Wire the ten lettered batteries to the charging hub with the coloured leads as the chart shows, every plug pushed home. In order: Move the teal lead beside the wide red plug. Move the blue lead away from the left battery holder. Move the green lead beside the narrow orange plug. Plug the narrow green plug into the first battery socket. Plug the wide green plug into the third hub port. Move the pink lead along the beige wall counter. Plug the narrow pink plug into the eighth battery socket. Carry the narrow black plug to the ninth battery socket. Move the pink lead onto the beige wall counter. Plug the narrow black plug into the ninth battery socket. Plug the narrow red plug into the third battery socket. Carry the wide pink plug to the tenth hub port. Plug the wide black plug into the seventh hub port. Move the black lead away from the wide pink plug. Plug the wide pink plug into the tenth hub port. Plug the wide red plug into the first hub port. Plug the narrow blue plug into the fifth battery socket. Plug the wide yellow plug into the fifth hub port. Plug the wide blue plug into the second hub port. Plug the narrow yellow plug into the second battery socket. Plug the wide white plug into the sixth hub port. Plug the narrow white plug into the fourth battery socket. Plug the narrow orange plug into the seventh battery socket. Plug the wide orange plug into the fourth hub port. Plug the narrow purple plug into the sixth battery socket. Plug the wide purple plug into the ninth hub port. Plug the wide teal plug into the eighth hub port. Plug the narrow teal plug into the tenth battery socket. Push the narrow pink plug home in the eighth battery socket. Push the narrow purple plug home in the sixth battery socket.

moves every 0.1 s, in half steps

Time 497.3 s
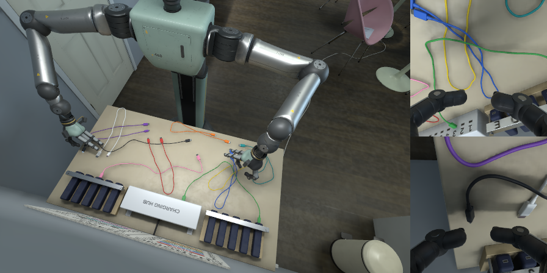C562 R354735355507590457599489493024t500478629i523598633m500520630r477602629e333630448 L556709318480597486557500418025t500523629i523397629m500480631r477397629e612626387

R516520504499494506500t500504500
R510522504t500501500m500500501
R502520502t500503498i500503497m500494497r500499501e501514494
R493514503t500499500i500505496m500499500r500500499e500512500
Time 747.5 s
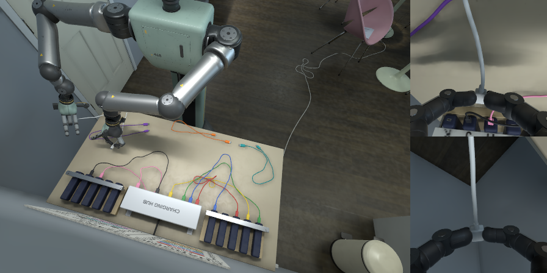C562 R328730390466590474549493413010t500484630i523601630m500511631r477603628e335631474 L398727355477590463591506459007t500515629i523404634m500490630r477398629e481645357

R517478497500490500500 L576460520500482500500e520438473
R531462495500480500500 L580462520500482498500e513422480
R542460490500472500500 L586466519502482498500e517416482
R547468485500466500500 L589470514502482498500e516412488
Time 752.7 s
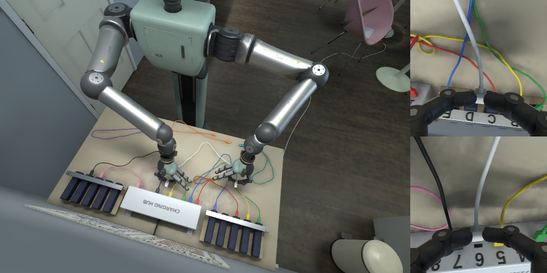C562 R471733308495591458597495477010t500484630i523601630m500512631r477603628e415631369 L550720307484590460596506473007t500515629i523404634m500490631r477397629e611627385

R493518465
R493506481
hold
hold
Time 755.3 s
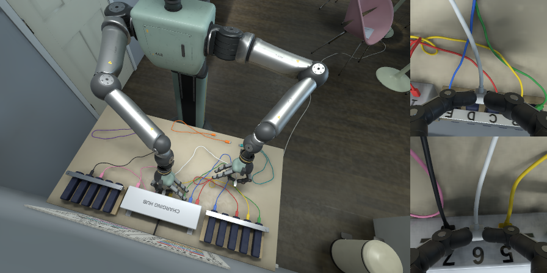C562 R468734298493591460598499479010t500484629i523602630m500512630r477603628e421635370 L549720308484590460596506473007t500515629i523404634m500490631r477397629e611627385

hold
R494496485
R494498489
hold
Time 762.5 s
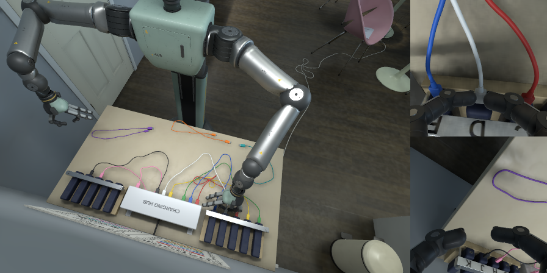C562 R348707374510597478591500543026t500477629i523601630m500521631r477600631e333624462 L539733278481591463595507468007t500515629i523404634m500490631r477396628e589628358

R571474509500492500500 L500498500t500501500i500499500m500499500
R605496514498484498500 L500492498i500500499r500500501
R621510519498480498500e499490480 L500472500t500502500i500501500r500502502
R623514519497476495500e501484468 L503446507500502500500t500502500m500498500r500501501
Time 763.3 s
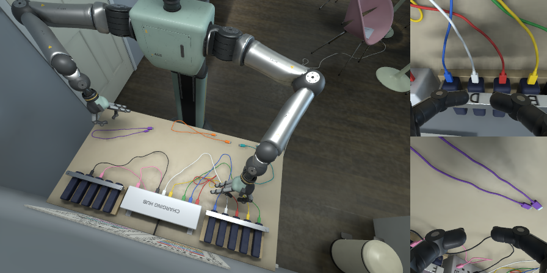C562 R398710380522595480570498571026t500477629i523601630m500521631r477600631e333620449 L548717291479592467590506458023t500522629i523406636m500481631r477400631e601623370

R621514517497466493500e521482406 L574488594507522495500i500488490
R615512514499466494500 L572490594505524495500
R617512516499464492500 L572490596505526493500i500496496r500497497
R617514516499464492500 L570488594505528491500i500496497
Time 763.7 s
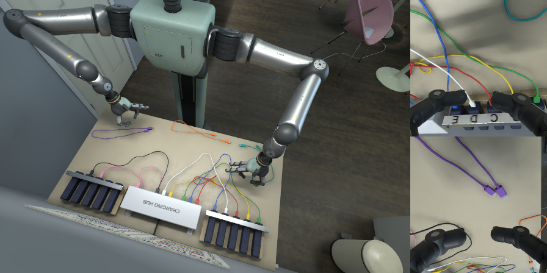C562 R424713383531594487549496587026t500477629i523601630m500521631r477600631e339617427 L564715311477594474581503442025t500522629i523400631m500480631r477400631e613627390

R619514516499464492500e557502383 L572488596505528491500
R617514516499466494500 L572490596505526493500
R619514516499466494500 L574488598505526493500i500499499
R619516516499468492500 L572490600505524493500e511518583
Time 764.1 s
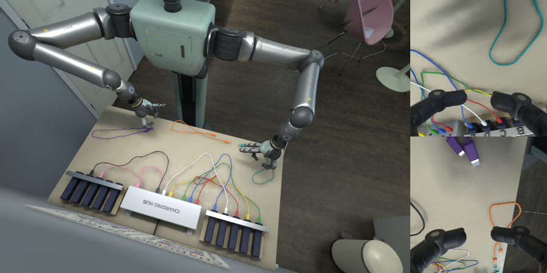C562 R451716386538592495525495597026t500477629i523601630m500521631r477600631e353619401 L580712331478596481568501427025t500522629i523397629m500480631r477400631e619634411

R619516516499472494500 L570488600505522493500e509490588
R617518518501474494500e607524413 L568488596503518492500e506464582
R615520516501476494500e606526427 L563488587503514494500e501456575
R613520515501480496500e611530436 L557488578501510496500e495452572
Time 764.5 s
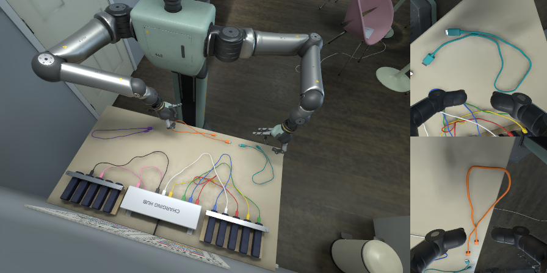C562 R478721390541591504505493600026t500477629i523601630m500521631r477600631e376624381 L595710351479597485558500419025t500522629i523397629m500480631r477400631e620629431

R607524517500486498500e609534450 L545492564e494452554
R591526514498494498500e595534464 L531494545e493460535
R563530510498498498500e566530478 L515496523
R531530507e538532492
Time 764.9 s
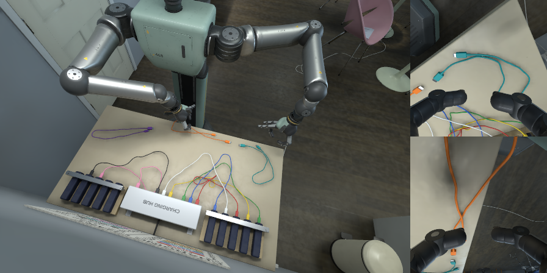C562 R495727392542591506500493600026t500477629i523601630m500521631r477600631e396632373 L601710359480597485557500418025t500522629i523397629m500480631r477400631e619622440

R512516502e519514497
Re502504498
L499498504
hold
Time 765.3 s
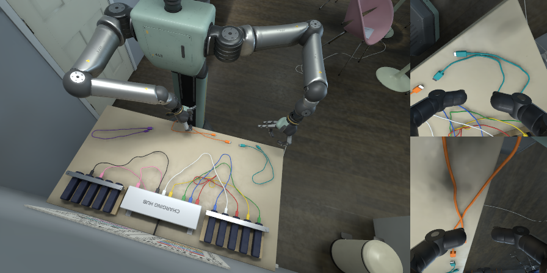C562 R496729392542590506500493600026t500477629i523601630m500521631r477600631e398633372 L601710359480597486558500418025t500522629i523397629m500480631r477400631e619622440

hold
hold
hold
R496500501 L496498501
hold
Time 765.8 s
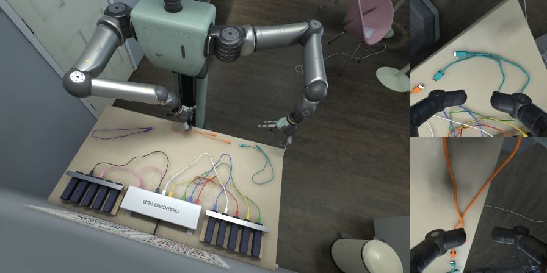C562 R496729392542590506500493600026t500477629i523601630m500521631r477600631e398633372 L601710359480597486558500418025t500522629i523397629m500480631r477400631e619622440

hold
hold
B500503500
B500514500
B501528500
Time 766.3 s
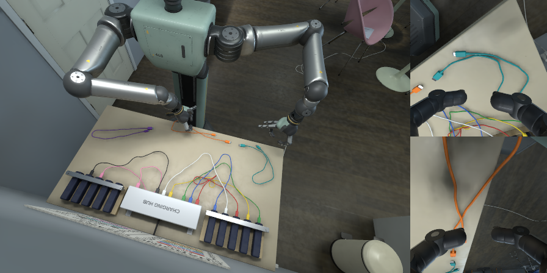C562 R497729391543590506500494600026t500477629i523601630m500521631r477600631e400634372 L602709358480597486558499418025t500522629i523397629m500480631r477400631e621622440

B502539500
L510506500 B502546500
B501548500
B501543500
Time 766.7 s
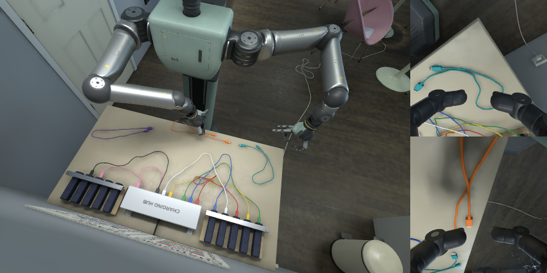C562 R517729385542591506500493600026t500477629i523601630m500521631r477600631e418634366 L621710352480597486558500418025t500522629i523397629m500480631r477400631e639622434

B501534500
L489490504500500498500 B501521500
hold
hold
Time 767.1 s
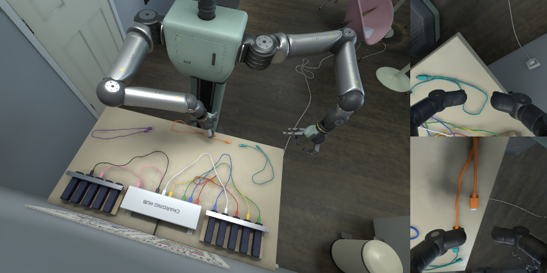C562 R526729382542591506500493600026t500477629i523601630m500521631r477600631e427633363 L631710349480597486558500418025t500522629i523397629m500480631r477400631e649622431

L493496505
hold
hold
hold
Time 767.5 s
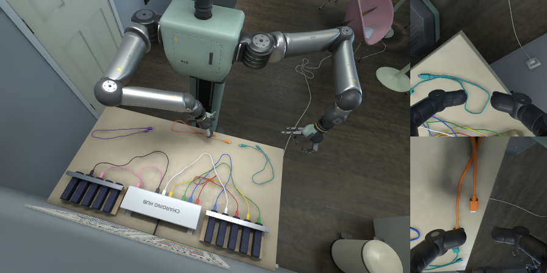C562 R525729383542590506500493600026t500477629i523601630m500521631r477600631e427634363 L630710350480597486558500418025t500522629i523397629m500480631r477400631e649622431

hold
hold
R500514502i500501499m500499500r500502498
R504530503500502500500t500501500
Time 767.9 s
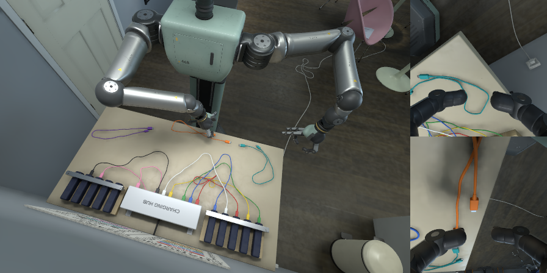C562 R526730383542590506500493600026t500477629i523601630m500521631r477600631e428635363 L630710350480597486558500418025t500522629i523397629m500480631r477400631e649622431

R506538503t500505498i500500499m500493497r500501499
R506542503498502500500t500501500i500502498m500499500r500503497
R502538500t500501499m500497499
R498532502t500507497i500501499m500490496r500501499
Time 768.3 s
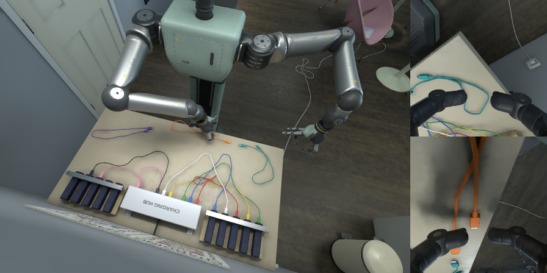C562 R527739383542591505502494600020t500480628i523599632m500517630r477599633e429642364 L630710350480597486558500418025t500522629i523397629m500480631r477400631e649622431

R498524502t500500501i500503497m500500501r500504497
R500516502t500501500m500498500
Rt500499502m500505503
Rt500499501
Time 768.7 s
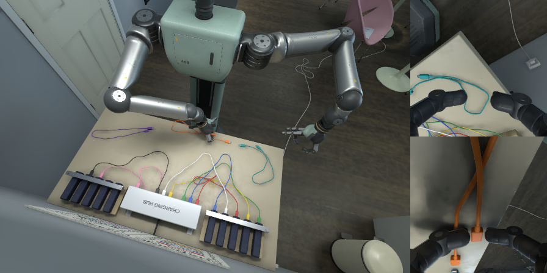C562 R527743383542590505502494600015t500482628i523598633m500514629r477602630e430645364 L630710350480597486558500418025t500522629i523397629m500480631r477400631e649622431

hold
R498500502
Rt500502500i500504496m500498500
R500500502t500506500m500495500
hold
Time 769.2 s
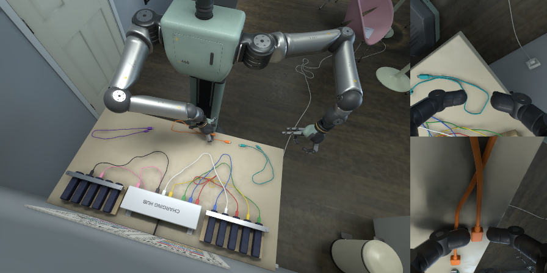C562 R527743382542590505502494600015t500483629i523598633m500515631r477602629e430645364 L630710350480597486558500418025t500522629i523397629m500480631r477400631e649622431

Rm500495500
Rt500499500m500499500
Rt500505497i500503497m500489494r500498502
Rt500512492i500500499m500479486r500495504
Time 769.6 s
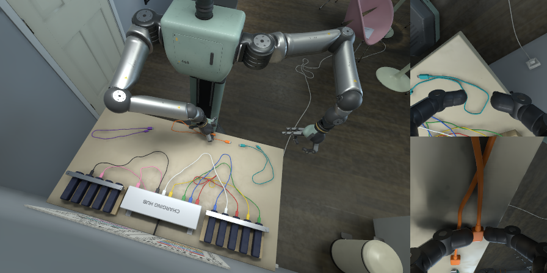C562 R527743383542590505502494600009t500485629i523598633m500512631r477602629e430645364 L630710350480597486558500418025t500522629i523397629m500480631r477400631e649622431

R500500502t500518488i500497502m500473479r500494505
Ri500496503r500494505
Rt500518488i500496503m500474480r500494505
Ri500498501r500494505
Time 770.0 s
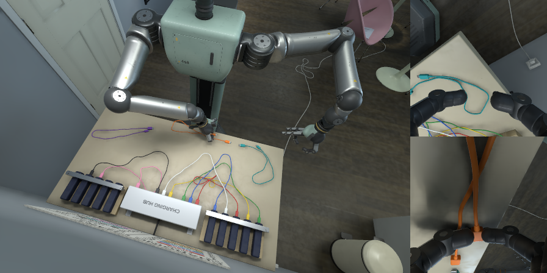C562 R527743382542590505502494600007t500486629i523590639m500511630r477596635e430645364 L630710350480597486558500418025t500522629i523397629m500480631r477400631e649622431

Ri500499500r500493505
Rm500473480
hold
Rt500518487i500503498r500497502
